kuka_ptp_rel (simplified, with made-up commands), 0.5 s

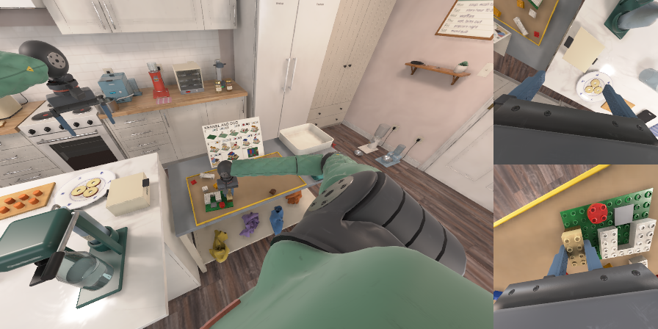R joints 23 59 -48 110 55 -81 72, 613 -399 56, 0 0 -100, 52 85 0, 31. L joints 98 18 -89 76 -84 95 -122, 899 -36 533, 0 0 -100, 0 100 0, 110. Torso joints 864. Camera 125 -63 848, 52 -51 -69, -70 -71 0

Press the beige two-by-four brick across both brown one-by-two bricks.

R: PTP_REL {A1 0.10, A2 -0.42, A3 -0.14, A4 -0.71, A5 0.07, A6 -0.14, A7 -0.45}
R: GRIP(0.0)
L: PTP_REL {A1 -0.01, A2 -0.06, A3 -0.01, A4 -0.09, A5 0.00, A6 0.01, A7 -0.03}
